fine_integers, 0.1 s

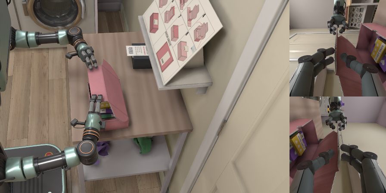R 422 -89 984, 26 97 2, -7 0 100, 13, tips 0 -16 145, 12 14 146, -12 15 146. L 421 87 981, 26 -97 2, 7 0 -100, 13, tips 0 15 145, 12 -15 147, -12 -16 146. Base. Camera 345 -886 1967, 21 61 -76, 97 -20 10
42184,-8898,98376,2014,20384,20638,1292,0,-1579,14496,1151,1378,14587,-1152,1469,14641,42101,8725,98138,-1936,20445,-20602,1297,0,1480,14495,1152,-1476,14654,-1152,-1578,14608,0,0,0

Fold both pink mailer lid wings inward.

42142,-8931,98315,2016,20386,20639,2238,0,-2043,14507,1151,1855,14628,-1152,1922,14641,42111,8710,98159,-1941,20439,-20608,2137,0,1911,14490,1151,-1963,14648,-1152,-1921,14658,5,5,-2
